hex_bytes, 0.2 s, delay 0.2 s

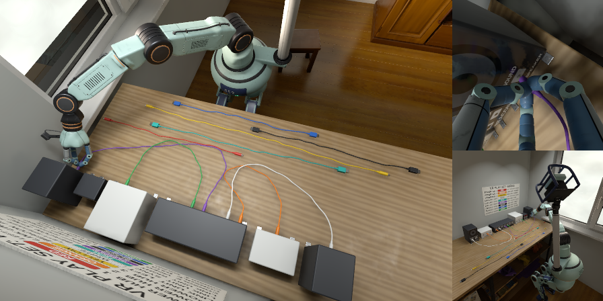R -622 817 329, -20 77 -61, 25 64 72, 0, tips 0 -2 140, 10 2 144, -9 3 144. Base. Camera 1649, -5 91 41, 100 6 0

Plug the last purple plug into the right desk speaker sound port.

7FF8337D78AD7E97EEDDC80072386691A89C8A76E48A38A7800800800
